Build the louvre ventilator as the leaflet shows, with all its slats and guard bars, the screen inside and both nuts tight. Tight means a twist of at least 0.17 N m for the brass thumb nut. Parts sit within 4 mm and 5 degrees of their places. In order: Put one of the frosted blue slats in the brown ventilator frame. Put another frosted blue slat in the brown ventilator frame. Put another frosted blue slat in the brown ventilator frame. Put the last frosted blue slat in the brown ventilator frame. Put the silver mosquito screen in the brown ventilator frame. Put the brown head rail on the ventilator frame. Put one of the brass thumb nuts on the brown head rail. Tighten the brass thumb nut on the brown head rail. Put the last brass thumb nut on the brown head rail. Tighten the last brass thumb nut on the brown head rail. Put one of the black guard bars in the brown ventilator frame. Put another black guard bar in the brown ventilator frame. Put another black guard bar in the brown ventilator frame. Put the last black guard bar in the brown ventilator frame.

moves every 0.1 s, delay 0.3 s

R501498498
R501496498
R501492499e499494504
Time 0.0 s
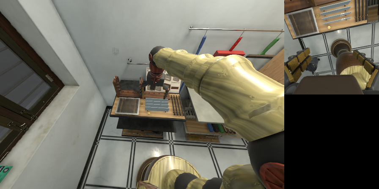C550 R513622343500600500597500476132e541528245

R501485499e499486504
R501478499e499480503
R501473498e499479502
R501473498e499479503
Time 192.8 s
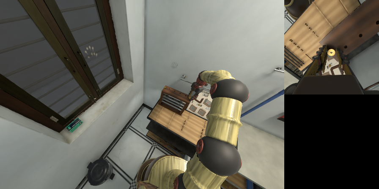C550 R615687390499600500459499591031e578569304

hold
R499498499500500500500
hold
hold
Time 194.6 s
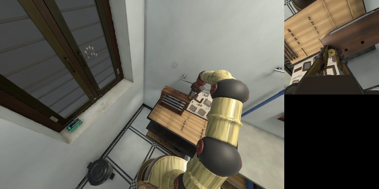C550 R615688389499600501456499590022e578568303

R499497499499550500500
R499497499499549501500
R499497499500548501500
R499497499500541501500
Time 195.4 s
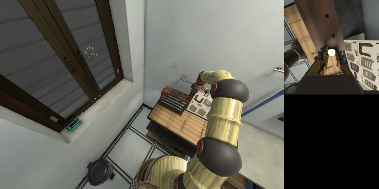C550 R615688390499600501581500559022e578568303

R499497499500527501500
R499497499500521501500
R499498498500491500500
R499498498
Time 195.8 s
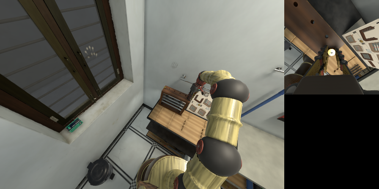C550 R615688390499600501598500521022e578568304

hold
hold
hold
R499498498500503500500
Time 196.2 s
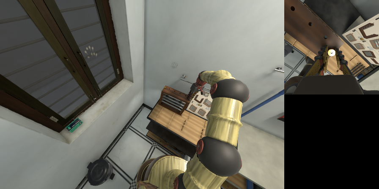C550 R615688390499600501598501519022e578568303

R499498498500506500500
R499498498500505500500
hold
hold
R499498498500504500500
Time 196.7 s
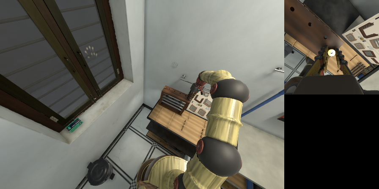C550 R615688390499600501599501516022e578568303

R499498498500506500500
hold
R499498498
hold
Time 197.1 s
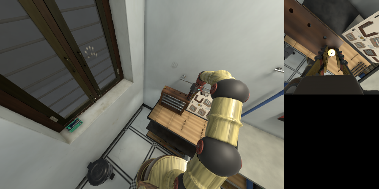C550 R615688390499600501599501513022e578568303

hold
R499498498500505500500
R499498498500510500500
hold
hold
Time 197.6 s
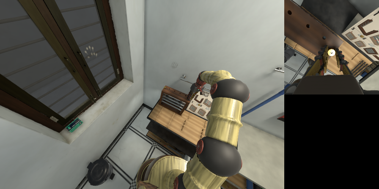C550 R615688390499600501600501509022e578568303

hold
R499498498500505500500
R499498498500508500500
R499498499500506500500
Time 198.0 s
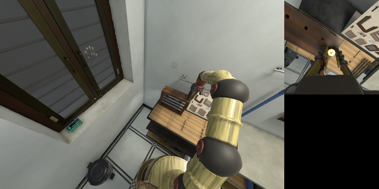C550 R615688390499600501600501501022e578568303

hold
hold
R499498499500505500500
R499498499500508500500
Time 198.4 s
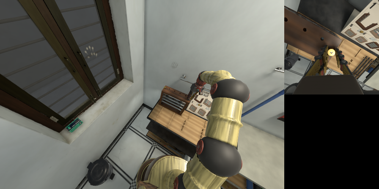C550 R616688390500600501600500494022e578568303

R499498499500506500500
R499498499500503500500
hold
hold
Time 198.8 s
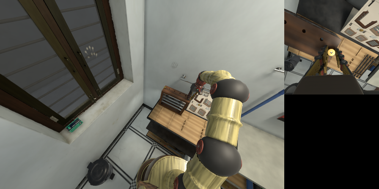C550 R616688390500600501599500489022e578568304

R499498499500504500500
R499498499500508500500
hold
hold
